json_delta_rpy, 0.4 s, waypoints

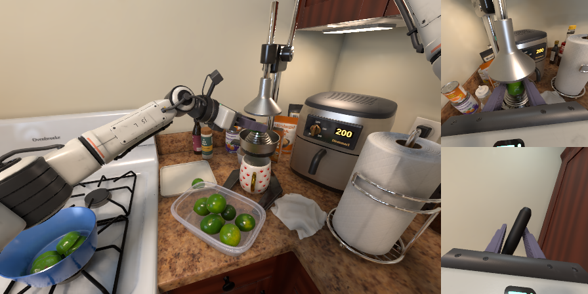R 778 -198 1608, 91 27 31, 22 -96 18, 44. L 694 -119 1166, 42 -82 -39, -89 -45 0, 49. Base. Head 0 29. Camera 161 -1 1377, 88 0 -48, 0 -100 0

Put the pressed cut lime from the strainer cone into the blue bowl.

{"right": {"position": {"x": -0.3, "y": 1.1, "z": 0.3}, "rotation": {"roll": 0.0, "pitch": -0.2, "yaw": 0.0}}, "left": {"position": {"x": -77.4, "y": 142.2, "z": -3.7}, "rotation": {"roll": 3.9, "pitch": 2.6, "yaw": 4.8}, "grip": 0.37}, "base": {"forward": -0.2, "left": -0.1, "turn_left": 0.0}}
